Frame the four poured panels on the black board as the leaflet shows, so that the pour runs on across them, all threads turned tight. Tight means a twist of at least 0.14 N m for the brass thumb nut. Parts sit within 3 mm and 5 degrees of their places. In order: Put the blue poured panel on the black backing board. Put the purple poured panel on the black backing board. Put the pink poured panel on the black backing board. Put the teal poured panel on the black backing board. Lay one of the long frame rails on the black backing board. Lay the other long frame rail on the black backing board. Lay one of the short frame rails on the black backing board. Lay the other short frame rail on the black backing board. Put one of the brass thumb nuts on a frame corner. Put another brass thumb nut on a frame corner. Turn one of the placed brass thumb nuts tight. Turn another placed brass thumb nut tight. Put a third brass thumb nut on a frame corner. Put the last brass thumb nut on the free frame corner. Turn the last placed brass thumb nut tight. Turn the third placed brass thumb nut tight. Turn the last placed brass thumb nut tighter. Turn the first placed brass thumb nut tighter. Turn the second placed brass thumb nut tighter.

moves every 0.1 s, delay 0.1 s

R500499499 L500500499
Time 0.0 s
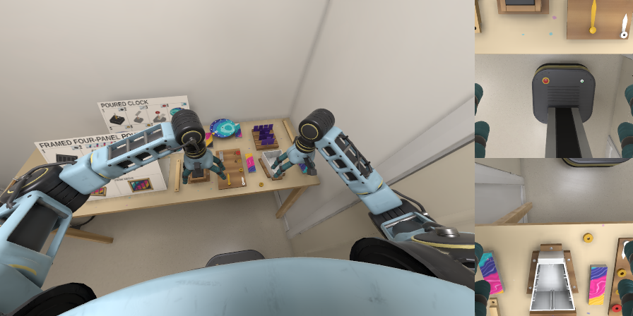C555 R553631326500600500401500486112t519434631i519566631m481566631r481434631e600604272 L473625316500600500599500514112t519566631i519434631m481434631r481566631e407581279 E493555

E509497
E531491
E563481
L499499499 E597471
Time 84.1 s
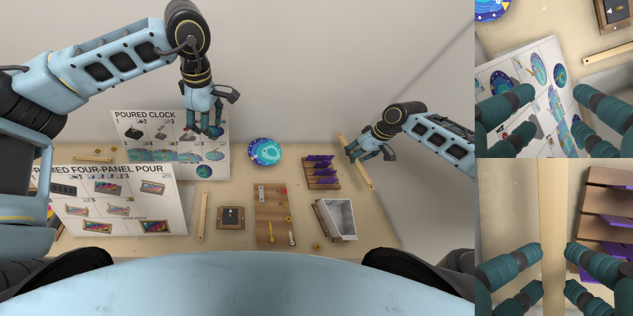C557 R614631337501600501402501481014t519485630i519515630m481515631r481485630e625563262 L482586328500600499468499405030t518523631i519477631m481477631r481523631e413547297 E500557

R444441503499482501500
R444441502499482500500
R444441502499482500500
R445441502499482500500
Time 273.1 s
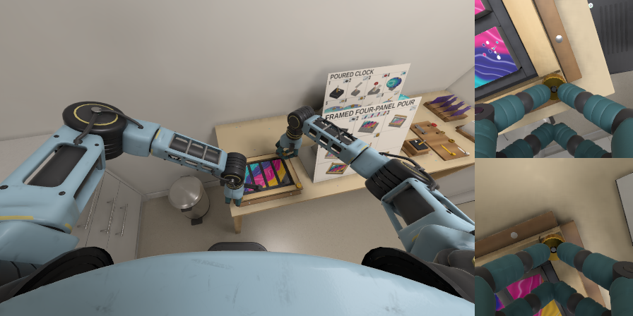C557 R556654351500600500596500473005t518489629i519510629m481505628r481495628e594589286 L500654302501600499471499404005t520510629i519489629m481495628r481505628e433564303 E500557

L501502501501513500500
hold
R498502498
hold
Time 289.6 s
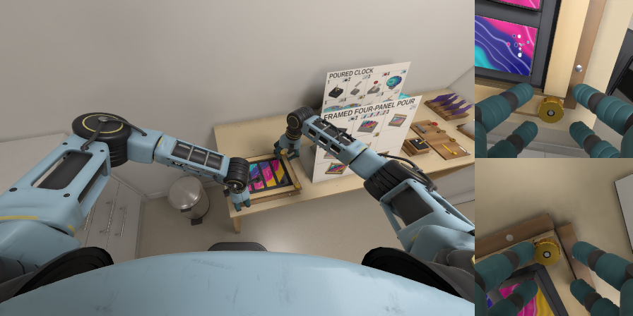C558 R555655350500600499599500485029t519477631i519522631m481522631r481478631e592589284 L502656299502600500541499409030t519522631i519476632m481478631r481522631e430570300 E500557

hold
L488501493t500494500i500509499m500506500r500494500
L493500497500499502500t500488500i500511501m500512500r500488500
L496500498500500503500t500493500i500499501m500506500r500494500
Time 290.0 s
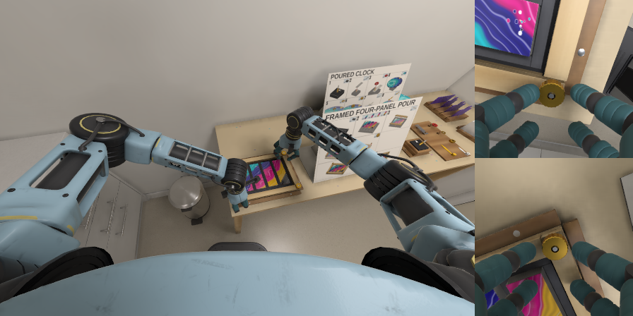C557 R556654351500600499599499485028t519478631i519522631m481522631r481478631e595589286 L502656298501600500543499410019t519517631i519482631m481483631r481517631e432570302 E500557

L495501497500501503500t500499498i500507497m500506497r500494497
L492501496t500491494i500520490m500515491r500485491
L489501495500501501500t500483491i500531483m500526485r500474484
L488500494t500483491i500530483
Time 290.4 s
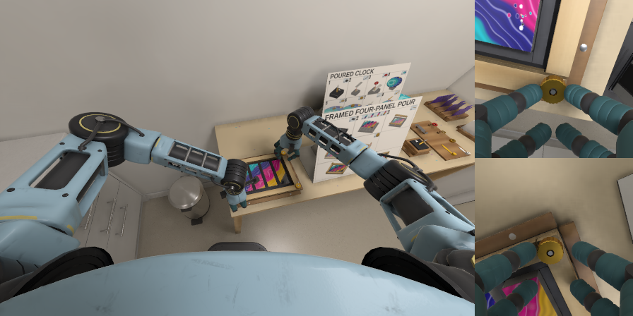C557 R556655351500600499599500485028t519478631i519522631m481522631r481478631e594589285 L498656297498600500542501409011t519514629i519486629m481495626r481505626e430569301 E500557

L491499495500502500500t500481491i500532482m500520488r500480488
L497499498t500485494i500523488m500520488r500479488
L500500500t500490497i500515493m500517491r500482491
Lt500488495i500517491m500520489r500480489
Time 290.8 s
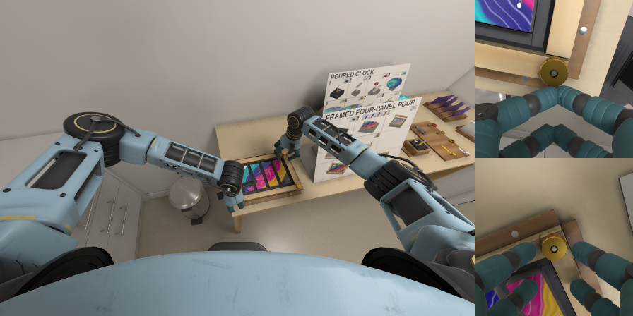C557 R556655351500600499599500485028t519478631i519522631m481522631r481478631e594589286 L497656297498600500541501409000t519507627i519497626m481495626r481505627e429569301 E500557

L499499500500501500500t500507504i500492505m500493504r500506504
L499499500500503500500t500500501i500503500m500504499r500495499
L499499501500508500500t500507503i500494504m500496503r500504503
L499499501499515500500t500496498i500506498m500508497r500493497
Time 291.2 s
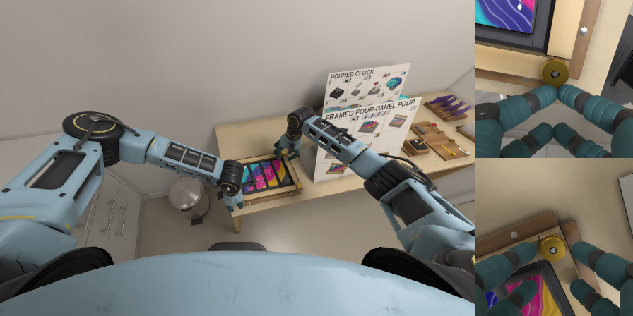C557 R556655351500600499599500485028t519478631i519522631m481522631r481478631e594589285 L497656297498600500537500407000t519510629i519495628m481492629r481506629e429569301 E500557

L499498502499519500500t500487494i500518490m500520490r500481489
L499498502500518500500t500481490i500525483m500527483r500473482
L500498501500511500500t500484492i500522485m500524484r500475484
Lt500505503i500493504m500495503r500505503
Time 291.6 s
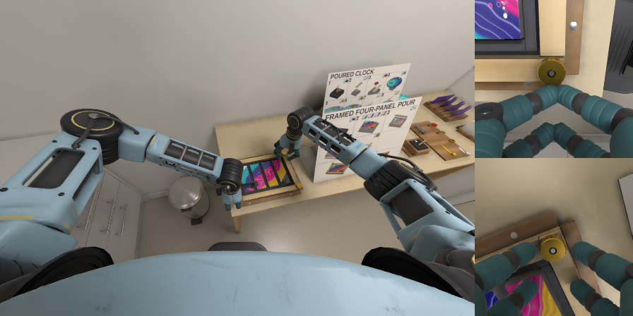C557 R556655351500600499599500485028t519478631i519522631m481522631r481478631e594589285 L497655298498600500518500402000t519507628i519497627m481495628r481505628e429567301 E500557

Lt500502501i500499501m500501500r500499500
Lt500502501i500498501m500501500r500499500
Lt500499500i500499500m500503499r500497499
L500500499t500497499i500501499m500505498r500495498
L499499499t500502500i500495501m500499500r500502500
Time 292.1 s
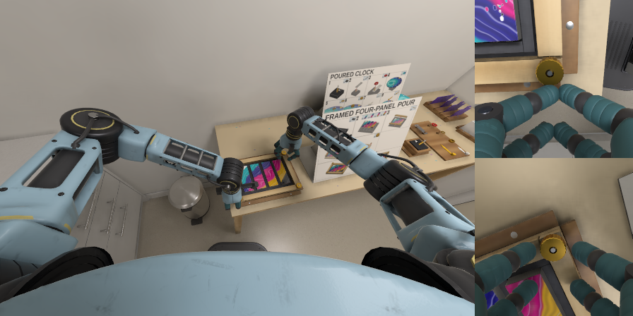C557 R556655351500600499599500485028t519478631i519522631m481522631r481478631e594589286 L497655298498600499517500402000t519510630i519497628m481493630r481507630e429567301 E500557

Lt500509501i500486503m500489501r500511501
Lt500513501i500481503m500484501r500516501
Li500482502m500486501
Li500491501
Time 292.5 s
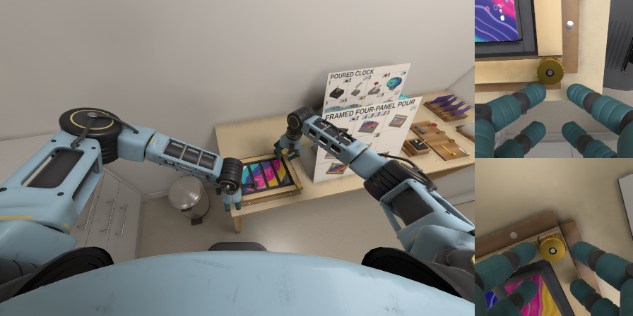C557 R556655351500600499599500485028t519478631i519522631m481522631r481478631e594589285 L496655298498600499518500402028t519522631i519478631m481479631r481521631e429567301 E500557

hold
L501499500
L502499501
L505499502
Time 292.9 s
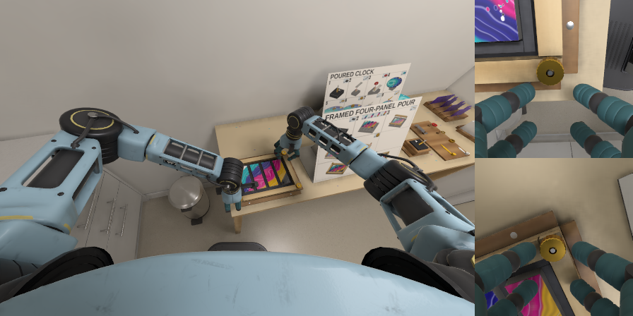C557 R556655351500600499599500485028t519478631i519522631m481522631r481478631e594589285 L497655298498600499518500402030t519523631i519477631m481477631r481523631e429567301 E500557

L507500503
L509500503
L508500503
hold
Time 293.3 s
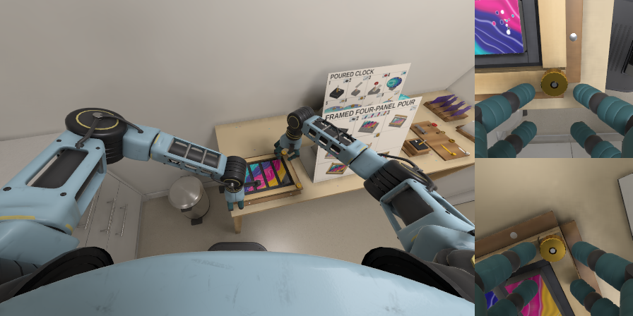C557 R556655351500600499599500485028t519478631i519522631m481522631r481478631e594589285 L500655299498600499517500402030t519523631i519477631m481477631r481523631e432568302 E500557

hold
L500499500
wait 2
L499500499501501499500t500492500i500509500m500508500r500492500
L499500498501501498500t500489500i500512500m500512500r500489500
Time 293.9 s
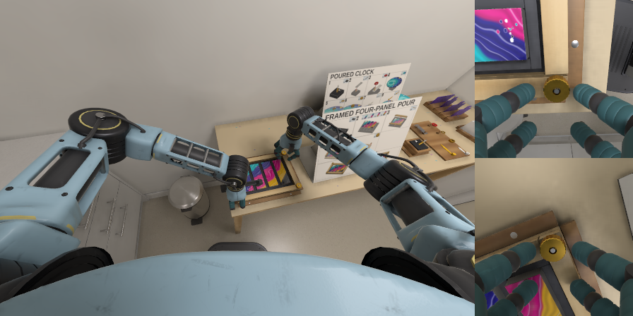C557 R556655351500600499599500485028t519478631i519522631m481522631r481478631e594589285 L500655300498600499518500402030t519523631i519477631m481477631r481523631e432568302 E500557

Lt500489500i500511500m500511500r500489500
L499500499500501499500t500497498i500507497m500506497r500494497
Lt500490494i500519490m500515492r500485492
L499500500500501500500t500482489i500530481m500525484r500476484
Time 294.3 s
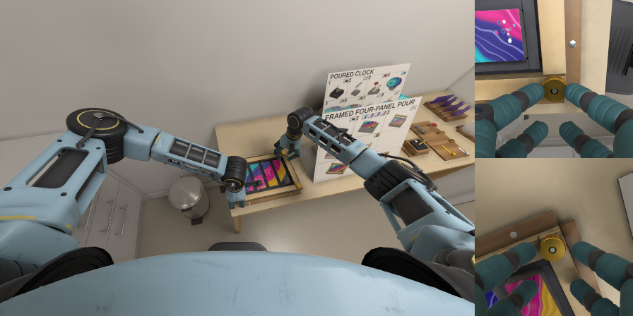C557 R556655351500600499599500485028t519478631i519522631m481522631r481478631e594589286 L500655300500600500516500401013t519515630i519486631m481491628r481509628e431568302 E500557

L499500499500501500500t500487494i500522488m500515491r500485492
L499501498500502500500t500489496i500517492m500513494r500487494
Lt500488496i500518491m500514494
Lt500487495i500519490m500515492r500485492
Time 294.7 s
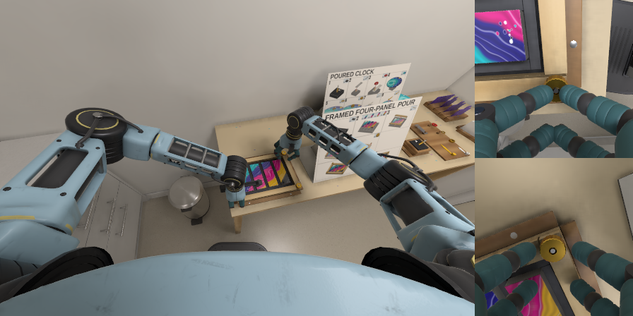C557 R556655351500600499599500485028t519478631i519522631m481522631r481478631e594589285 L500655300500600500515500401004t519511628i519491628m481495627r481506627e431567302 E500557

L499501499500501500500i500521488m500516491r500484491
L499501499500503500500t499486494i500522487m500517490r500483490
L499501500500509500500t499485493i500523486m500518489r500482489
L499501501500515501500i500524486m500519488r500481489
